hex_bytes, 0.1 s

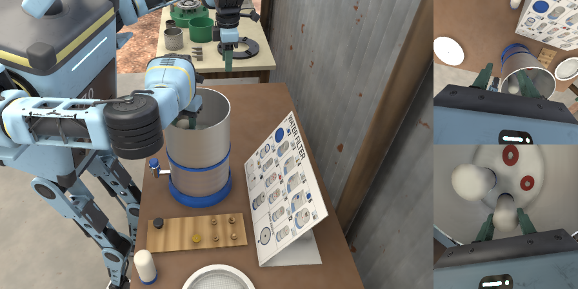R -106 658 752, 0 100 -1, 93 0 -37, 47. L 27 528 917, 0 100 0, 11 0 -99, 55. Base. Camera 962, -1 69 72, 100 1 0

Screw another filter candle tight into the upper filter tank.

8008008008047FDAD5A97800800800800800800806800800800
